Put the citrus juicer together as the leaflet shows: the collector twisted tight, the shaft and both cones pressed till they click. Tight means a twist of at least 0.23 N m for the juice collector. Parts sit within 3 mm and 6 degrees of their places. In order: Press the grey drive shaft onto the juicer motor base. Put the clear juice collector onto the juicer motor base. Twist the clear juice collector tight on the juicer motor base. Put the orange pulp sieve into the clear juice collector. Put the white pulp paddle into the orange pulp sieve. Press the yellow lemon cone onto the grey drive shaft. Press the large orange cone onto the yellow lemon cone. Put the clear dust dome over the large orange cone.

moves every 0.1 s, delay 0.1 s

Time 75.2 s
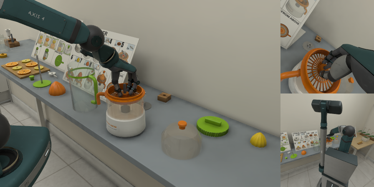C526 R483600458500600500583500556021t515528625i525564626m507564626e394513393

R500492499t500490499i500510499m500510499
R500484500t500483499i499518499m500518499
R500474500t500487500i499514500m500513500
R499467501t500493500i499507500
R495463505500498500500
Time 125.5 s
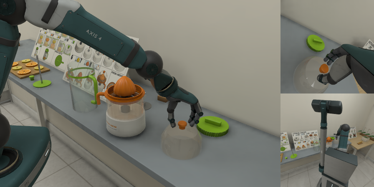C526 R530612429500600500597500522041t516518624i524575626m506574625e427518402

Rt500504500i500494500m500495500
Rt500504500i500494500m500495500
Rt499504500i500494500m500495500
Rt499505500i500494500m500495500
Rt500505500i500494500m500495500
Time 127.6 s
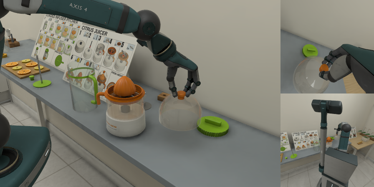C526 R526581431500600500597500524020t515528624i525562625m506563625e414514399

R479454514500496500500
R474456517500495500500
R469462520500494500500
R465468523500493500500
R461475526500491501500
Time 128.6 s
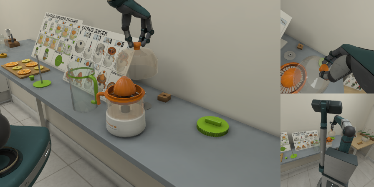C526 R491554453501600499586500551020t515528624i525562625m506563625e391513392

R476509517501494501500
R484510512500496501500
R492507507
R496502504
Rt502516495i498492498
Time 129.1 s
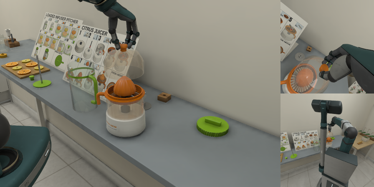C526 R483558458500600500583500556020t515528624i525562625m506563625e388513389

hold
R500501500500500500500
R500507500
R500514500
R500521500
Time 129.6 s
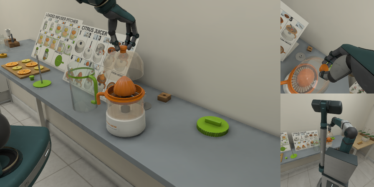C526 R483561458500600500583500556020t515528624i524562626m506563625e388513389

R500525500
R500526500
R500523500
R499518500
R499513499
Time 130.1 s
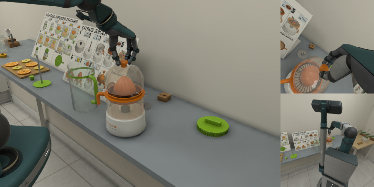C526 R483573458500600500583500556020t515528624i524562626m506563625e388513389

R500509499
R500507500
R500506500
R500504500
hold
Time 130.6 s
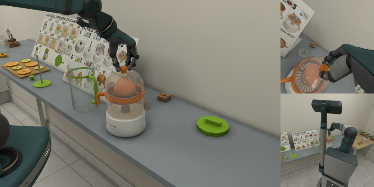C526 R483577458500600500583500556020t515528624i524562626m506563625e389513389

hold
Rt501508498i499496499m500496499
R500500500t500501500i500501500m500500501
R500499500t500498500i500502500m500502500
R500499500t500496500i500504500m500504500
R500494500t500490499i500512499m500511499
R500488500t500479500i500523500m500521500
R500480500t500471500i500530500m500525501
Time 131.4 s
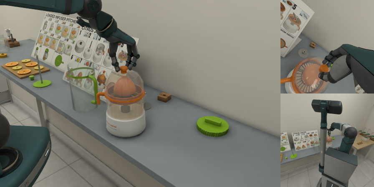C526 R483575458500600500583500556035t515521624i524570625m506570625e388513389

R500476500t501476501i500528500m500528500
R500473500
R500473500t500493499
R500478500
R500484500
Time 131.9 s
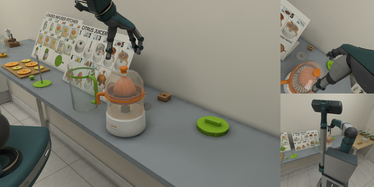C526 R483562458500600500583500556094t515493624i524603625m507602625e388513389

R500492500
hold
hold
hold
hold
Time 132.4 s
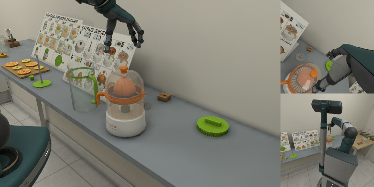C526 R483559458500600500583500556096t515491624i524603625m507602625e388513389

hold
hold
hold
hold
hold
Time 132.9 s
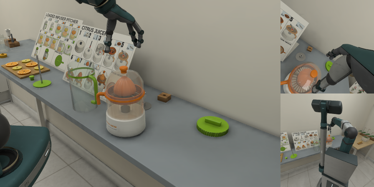C526 R483559458500600500583500556096t515491624i524603625m507602625e388513389

done
